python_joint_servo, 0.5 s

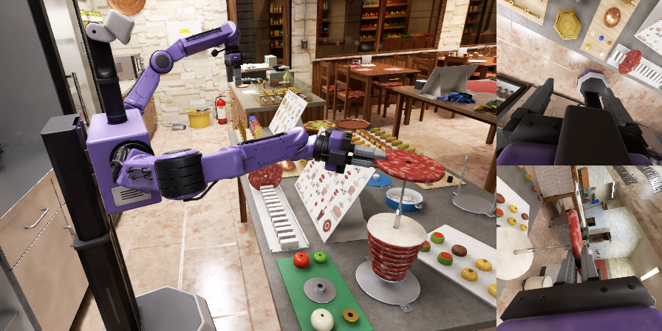R joints 146 69 32 102 -3 78 -17, 624 -557 378, 71 -70 -11, 8 -8 99, 14. L joints 146 11 8 44 32 -127 43, 577 317 457, 0 0 -100, 0 -100 0, 94. Torso joints 696. Base. Camera 85 -1065 693, 33 85 -42, 92 -39 -6
right.servo_j([2.540, 1.205, 0.565, 1.773, -0.044, 1.367, -0.296])
right.gripper.move(0.014)
left.servo_j([2.539, 0.187, 0.131, 0.771, 0.556, -2.220, 0.744])
left.gripper.move(0.094)
torso.move(0.696)
base.move(0.000, 0.000, 0.000)

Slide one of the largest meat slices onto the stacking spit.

right.servo_j([2.445, 1.201, 0.528, 1.784, -0.150, 1.377, -0.162])
right.gripper.move(0.000)
left.servo_j([2.541, 0.188, 0.131, 0.773, 0.555, -2.218, 0.743])
